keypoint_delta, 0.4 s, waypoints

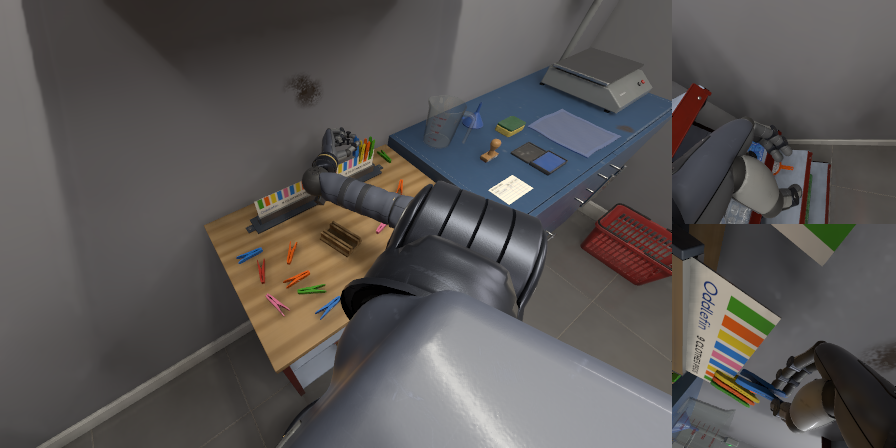R 52 503 709, 82 6 56, -56 -5 83, 8, tips 15 34 124, 24 57 125, 5 57 125, -10 43 56, -22 42 51. L -610 452 -108, 0 100 0, 93 0 -36, 36, tips 15 -21 124, 24 -72 125, 6 -73 125, -10 -40 66, -21 -39 60. Base. Head -58 52. Camera 663, 0 79 62, 100 0 0

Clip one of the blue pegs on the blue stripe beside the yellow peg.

R502520501496500508505500494t503525490i497487494m500489494r499499500l500500500 L500500500495500501504500498t500501500i500500500m500500500r500500500l500500500 B500500500
